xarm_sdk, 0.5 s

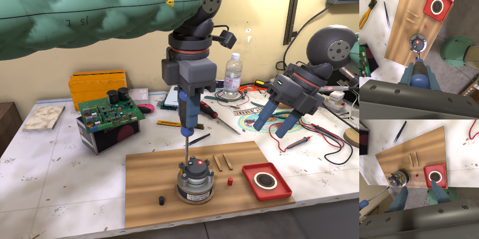R 627 -362 924, 15 39 -91, -33 -84 -42, 60. L 667 -152 1008, 0 0 -100, -99 17 0, 29. Camera 342 65 1261, 71 -43 -56, -52 -86 1
right.set_servo_cartesian([627.0, -362.3, 923.7, -154.9, 0.1, -21.4])
right.set_gripper_position(464)
left.set_servo_cartesian([667.1, -152.1, 1008.1, 179.9, 0.2, -99.6])
left.set_gripper_position(223)

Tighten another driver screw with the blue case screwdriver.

right.set_servo_cartesian([627.3, -362.7, 922.7, -154.9, 0.1, -21.4])
left.set_servo_cartesian([658.9, -172.7, 1010.5, 180.1, 0.0, -35.7])
left.set_gripper_position(0)
